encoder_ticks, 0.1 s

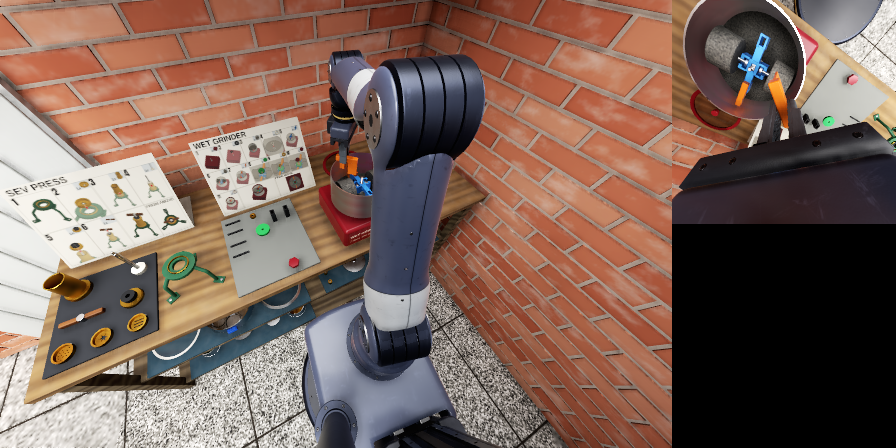R joints 7 27 71 0 82 118, 524 -59 333, -1 -1 -100, -82 57 0, 13. Torso joints 541. Base. Camera 10 131 757, 55 -18 -81, -31 -95 0
2129,2358,2855,2043,2983,3389,13,541,0,0,2048

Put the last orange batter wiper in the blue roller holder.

2188,2357,2905,2038,2939,3578,0,541,0,0,2048
